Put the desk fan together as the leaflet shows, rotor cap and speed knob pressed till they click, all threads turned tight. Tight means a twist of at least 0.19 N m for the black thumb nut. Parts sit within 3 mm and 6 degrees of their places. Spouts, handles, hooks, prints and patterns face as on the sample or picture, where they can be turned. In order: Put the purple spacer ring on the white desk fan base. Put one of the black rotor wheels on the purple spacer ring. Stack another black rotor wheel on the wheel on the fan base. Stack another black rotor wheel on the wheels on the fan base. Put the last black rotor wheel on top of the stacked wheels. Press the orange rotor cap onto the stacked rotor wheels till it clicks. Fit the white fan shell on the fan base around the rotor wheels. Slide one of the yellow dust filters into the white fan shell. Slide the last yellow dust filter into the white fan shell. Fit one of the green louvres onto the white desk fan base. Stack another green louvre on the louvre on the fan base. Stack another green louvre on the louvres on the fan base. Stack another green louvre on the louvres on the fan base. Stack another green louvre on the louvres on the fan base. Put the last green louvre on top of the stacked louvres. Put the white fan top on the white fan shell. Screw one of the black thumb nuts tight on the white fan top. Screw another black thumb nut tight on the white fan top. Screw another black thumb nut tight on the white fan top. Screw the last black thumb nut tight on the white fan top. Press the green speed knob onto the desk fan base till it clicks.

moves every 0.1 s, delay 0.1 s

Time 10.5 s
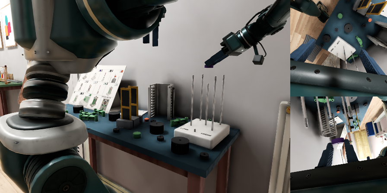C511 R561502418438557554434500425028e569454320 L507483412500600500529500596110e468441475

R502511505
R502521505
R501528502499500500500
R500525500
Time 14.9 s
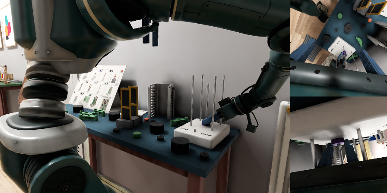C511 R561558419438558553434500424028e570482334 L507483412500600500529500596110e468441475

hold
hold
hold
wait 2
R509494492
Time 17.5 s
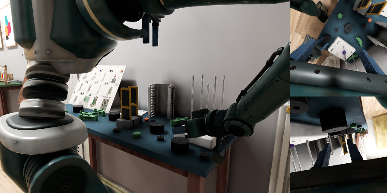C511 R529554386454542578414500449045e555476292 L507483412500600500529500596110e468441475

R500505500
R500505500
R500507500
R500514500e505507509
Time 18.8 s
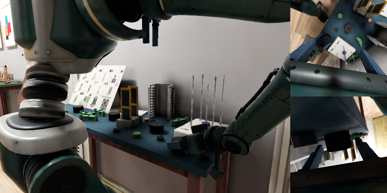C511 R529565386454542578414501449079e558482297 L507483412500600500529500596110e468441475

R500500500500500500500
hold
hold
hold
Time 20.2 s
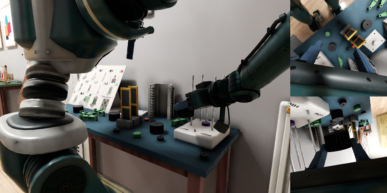C511 R534532392458542581411501454057e551469286 L485496432484599499490500600079e450448490

R523448523500504500500 L461522533497473512500e447518519
R525451526500504500500 L462521532496472512500e443519515
R528453529500504501500 L463521531495472512500e438519511
R529456531501504501500 L464521530493472511500e436518504
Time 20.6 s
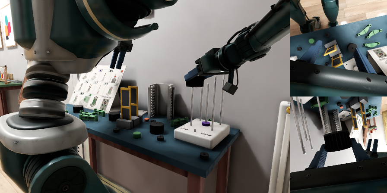C511 R545510402463543583409501459057e551467285 L468505446471594483451500587079e426456499

R532462533501504501500 L465521529492471510500
R534473534500503501500 L466520529491470510500
R528503529500503500500 L467520529490470509500
R518532520 L469520529489471507500
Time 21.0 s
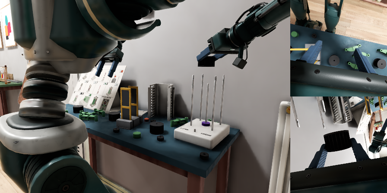C511 R559497417467542584407500463057e559466296 L452515459470585457418501558079e398464498

R509538509 L469520528489471506500
R503528502500501500500 L469521529488471505500
R500514499 L470521530488471503500
L470521530488471502500
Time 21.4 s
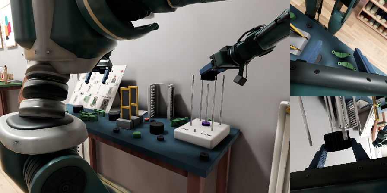C511 R562510420468542585406500465057e563470302 L439524471489573433401501517079e376467489

L471521531488472500500
L471522533488472499500
L471523534489473498500
L470524535490474497500
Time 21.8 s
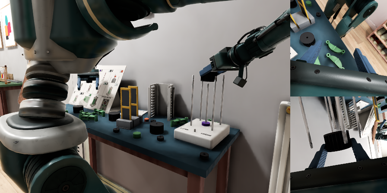C511 R562511420468542585406500465057e563471302 L426533485521560423403501474079e366467482

L469525535491476496500
L470526536491477496500
L471526534492481496500
L474525531494484496500
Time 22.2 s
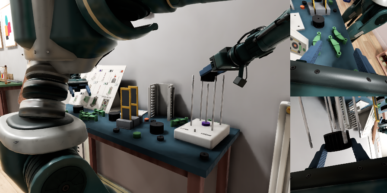C511 R562511420468542585406500465057e563471302 L412543500551547428418501442079e367469483

L479523524496487497500e527525514
L486519516498491498500
L494512510499496499500
L498506503
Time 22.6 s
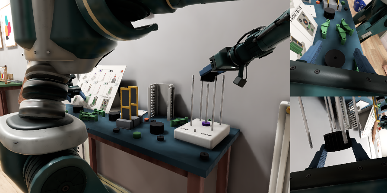C511 R562511420468542585406500465057e563471302 L404552509565541436429501430079e378479488

L501502500500500500500
hold
L500500500
hold
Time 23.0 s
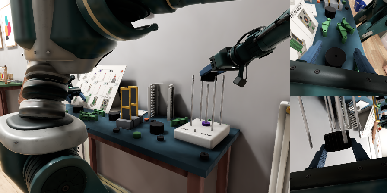C511 R562511420468542585406500465057e563471302 L404553510565541436429501429079e380482489

hold
R500501500
R500504500
R500505500
R500505500e501497501
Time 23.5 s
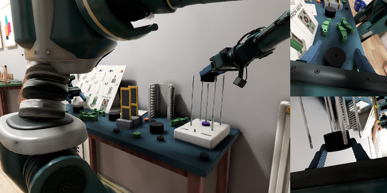C511 R562512420468542585406500465057e563471302 L404553510565541436429501429079e380482489

R500505500499500500500e501497501
R500505501
R500506500
R500504500
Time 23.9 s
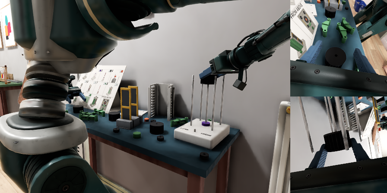C511 R562514420468543585406500465057e563471303 L404553510565541436429501429079e380482489

hold
hold
hold
R500506500 L500507500
R500514500 L501518500500499501500
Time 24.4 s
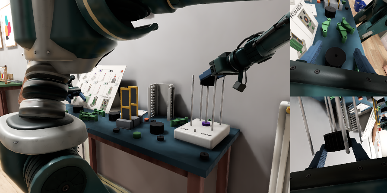C511 R562515420468543585406500465057e563471303 L404553510565541436429501429079e380482489

R500523500 L501524500
R500531500 L500523500
R500535500 L500516500
R500535500
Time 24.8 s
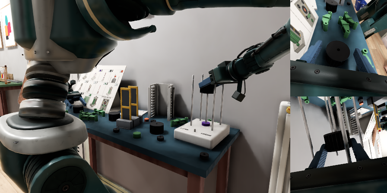C511 R561524420468543585406500465057e563475305 L404561510565541436430501429079e386492489

R500535500
R500535500
R500535500
R500535500
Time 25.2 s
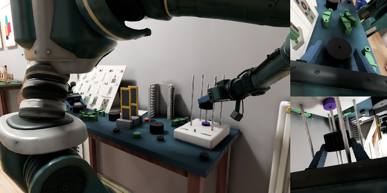C511 R561539420468543584407500464057e563482308 L404563510565541436430501429079e387495488

R500529500
R500519499
R500509499
R500503500
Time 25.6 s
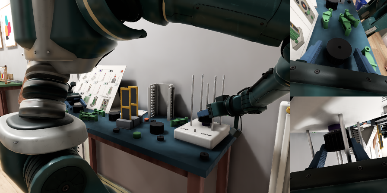C511 R561551420468543584407500464057e562490311 L404563510565541436430501429079e387495488

hold
hold
R500500500500500500510 L500500500499500500474
hold
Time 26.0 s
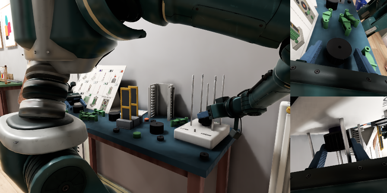C511 R561552420468543584407500464057e562490311 L404563510565541436430501429079e387495488

hold
hold
hold
hold
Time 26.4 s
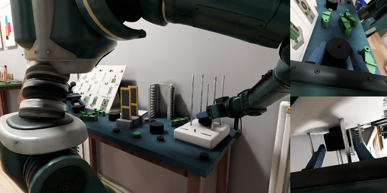C511 R561552420468543584407500464067e562490311 L404563510565541436430500429058e388496488

hold
L500500500500500500495
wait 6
L501500500
hold
hold
R501500498 L500498500
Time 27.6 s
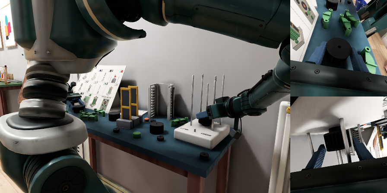C511 R561552420468543584407500464067e562490311 L404563510565541436430500429058e388495488

R504497489 L501487499
R508494478 L503474498500501500500
R512491467499499499500 L509463494501502500500
R514489461498498499500 L516458490
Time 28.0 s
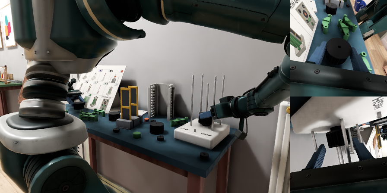C511 R563550413468543584407500464067e561488307 L405556509564541435429500429058e383487489

R515483463495493497500 L523457486500502499500
R516474467489485494500 L532457481500503499500
R518467471483479491500 L540459476500503500500
R519465475480476488500 L545462473500503500500
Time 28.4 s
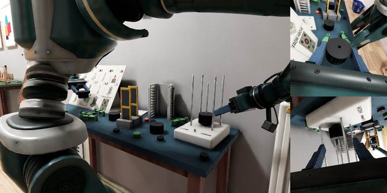C511 R570541398459554573413501451067e560479299 L416538502562541434427501432058e368470483

R519466479479475485500 L548466472499504499500
R518466483480474482500 L549470471499504499500
R519465485482474480500 L550473470499504500500
R521464485484473479500e512482523 L551475469500504500500
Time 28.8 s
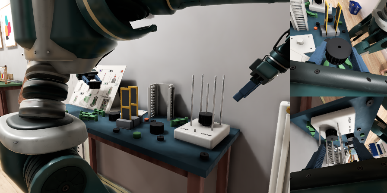C511 R579526389454581537437500422067e564472305 L437524490559541430423500436058e362466478

R522464486487473478500 L552477469500505499500
R523462488489473476500 L552478469499505499500
R524460489491474476500 L552480469499504500500
R527458489494476477500 L552481469500504500500
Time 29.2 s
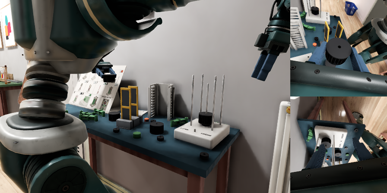C511 R588510383476597507471500404067e567465313 L459514478554541426419500441058e367467482

R526465489496479481500 L553481469500505499500e535501523
R520482491498486487500 L553482469499505499500e542499524
R513497495499492493500 L553484469499504500500
L553485468500504500500
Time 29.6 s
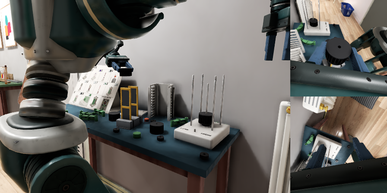C511 R598499379499600499497499400067e568460314 L482506465548541422415501447058e381468492

L553485468500504500500
R500500500 L553486469500504500500e556495513
L554486469500504500500
L555487469500504500500
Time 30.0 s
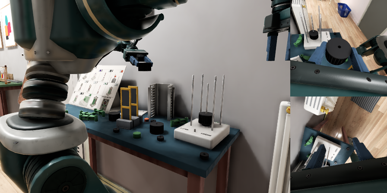C511 R599499379500600498499498400067e568460314 L505500451543541420412500453058e404467499

L554488469500504499500
L554490469500503499500e562495493
L555491468500503500500
L556493468500503500500
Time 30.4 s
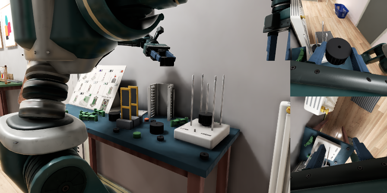C511 R599499379500600498499498400067e568460314 L528495438538541417409501459058e431465499

L557497468499503500500
L556502469499503500500
L551512471500502500500e554509465
L543529476500501499500e544516466
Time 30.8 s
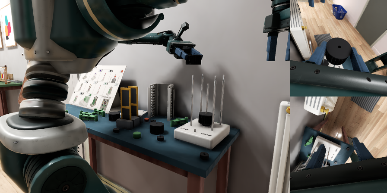C511 R599499379500600498499498400067e568460314 L552494425533541415407500464058e457466488

L530538483500501499500
L514534493
L503522499
L499511501
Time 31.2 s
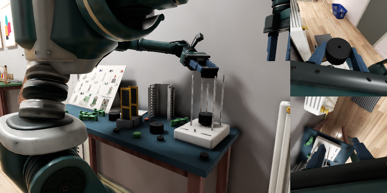C511 R599499379500600498499498400067e568460314 L562507419533541415406501465058e471473477

hold
L500501500
hold
L500501501
L501503502499500501500
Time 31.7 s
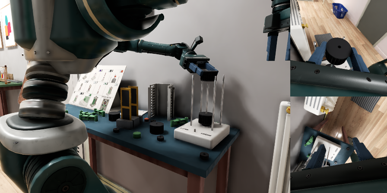C511 R599499379500600498499498400067e568460314 L562508419533541415406501465058e471475477

L502504504
L502504504499499501500
L501504503
L500505501
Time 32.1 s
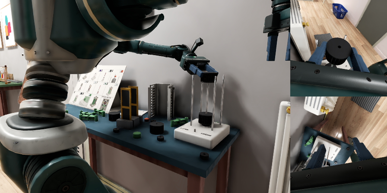C511 R599499379500600498499498400067e568460314 L563510420533540414407499464058e471476476

L500506500
L500506500
L500505500
L500503500
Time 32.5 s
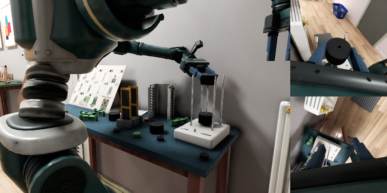C511 R599499379500600498499498400067e568460314 L563512420533540414407499464058e471477476

hold
hold
hold
L500505500
L500513500
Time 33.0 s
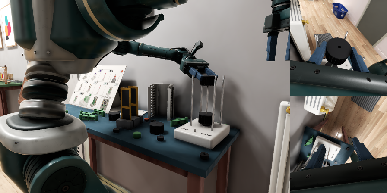C511 R599499379500600498499498400067e568460314 L563513420533540414407499464058e471478476

L500522500
L500529500
L500533500
L500534500
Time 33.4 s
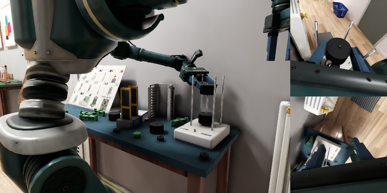C511 R599499379500600498499498400067e568460314 L563523420533540414407499464058e472483474

L500533500
L500533500
L500526500
L500517500
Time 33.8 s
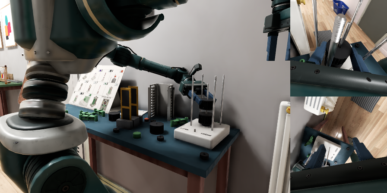C511 R599499379500600498499498400067e568460314 L562538420533540414407499464058e473491469

L501509500
hold
L500500500
hold
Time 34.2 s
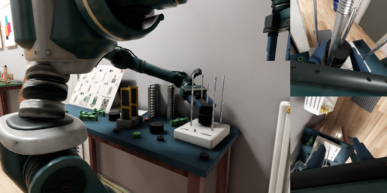C511 R599499379500600498499498400067e568460314 L563541420533540414407499464058e474494466

L500500500500500500510
L500500500500500500509
hold
hold
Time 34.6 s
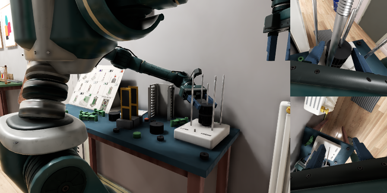C511 R599499379500600498499498400067e568460314 L563541420533540415407499464067e474494466

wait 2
R488505502500500500511 L500487500
R474512503 L500471500
R459519505 L500453500
R449523507 L500442500
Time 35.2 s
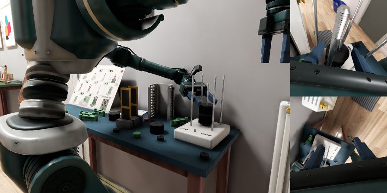C511 R594501380500600498499498400078e567461312 L563535420533540415407499464067e473491469

R445526509e498503494 L500436501e496462518
R444527511 L496438502501501500500e495460516
R445526514 L479452510504502502500
R445527516 L461467520507504503500
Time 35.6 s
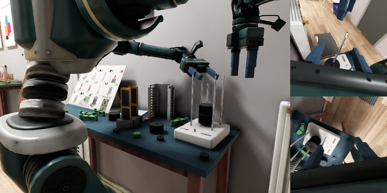C511 R571512384501600499499499400078e566463310 L562509421533541415407499464067e471476477

R447527520 L448482528510506503500
R448527523 L443492530512507504500
R451528526 L441498531515507504500e459470523
R454528530 L440500531516508504500e457471519
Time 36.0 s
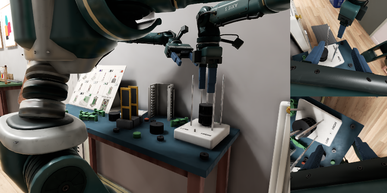C511 R548523392501600499499499400078e570467321 L542499430525554420404499470067e455463489

R458527536 L440501532517509504500e459473514
R461527542 L440503533518509504500e458477511
R465527544 L440505533518509503500e455481509
R468529545501500500500 L440508533517509502500e455485506
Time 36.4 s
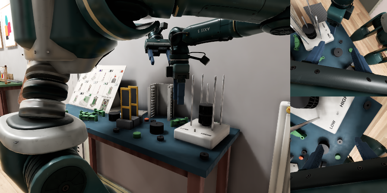C511 R529536407500600499499499400078e571474346 L517499443513573433402500481067e437451496

R470534543 L441512533517509502500
R473537538 L442517533517508502500
R483531525 L445524531515508501500
R493523513 L448531529512507501500e456508499
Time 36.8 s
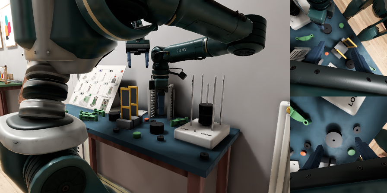C511 R516550424501600499499499400078e564484368 L492504457504588453400501493067e416447498

R499512504 L454539525509505501500e460514498
L461546521506503501500e464520498
L468554517e475523498
L476558513e485521499
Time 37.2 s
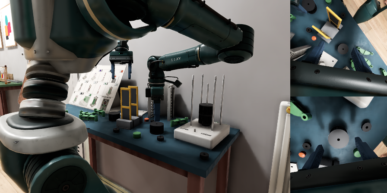C511 R514556427501600499499499400078e561487372 L472520467501594465400501500067e399453497

L484561509e498521501
L489560505e505518503
R500500500 L494547503e507517503
Re500501500 L498529501e504515501
